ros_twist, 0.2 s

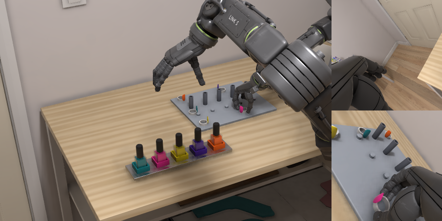R 424 -367 21, 0 0 -100, 91 -40 0, 25, tips 12 19 105, 20 58 105, 5 57 105, -9 34 55, -18 33 50. L 432 216 412, 0 0 -100, -93 -38 0, 81, tips 13 10 103, 18 -89 104, 3 -90 105, -11 -90 102, -24 -88 86. Base. Camera 34 1256 993, 33 -80 -51, -93 -36 -4

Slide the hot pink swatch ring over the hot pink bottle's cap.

right_twist: {linear: {x: 0.001, y: -0.001, z: 0.015}, angular: {x: 0.00, y: 0.00, z: 0.00}}
right_gripper: {position: 0.009}
right_thumb: {thumb_x: 0.004, thumb_y: -0.013, thumb_z: -0.001}
right_index: {index_x: 0.000, index_y: -0.006, index_z: 0.003}
right_middle: {middle_x: 0.000, middle_y: 0.009, middle_z: 0.001}
right_ring: {ring_x: 0.000, ring_y: 0.000, ring_z: 0.000}
right_little: {little_x: 0.000, little_y: 0.000, little_z: 0.000}
left_twist: {linear: {x: 0.000, y: 0.000, z: 0.000}, angular: {x: 0.00, y: 0.00, z: 0.00}}
left_gripper: {position: 0.081}
left_thumb: {thumb_x: 0.000, thumb_y: 0.000, thumb_z: 0.000}
left_index: {index_x: 0.000, index_y: 0.000, index_z: 0.000}
left_middle: {middle_x: 0.000, middle_y: 0.000, middle_z: 0.000}
left_ring: {ring_x: 0.000, ring_y: 0.000, ring_z: 0.000}
left_little: {little_x: 0.000, little_y: 0.000, little_z: 0.000}
cmd_vel: {linear: {x: 0.000, y: 0.000}, angular: {z: 0.00}}
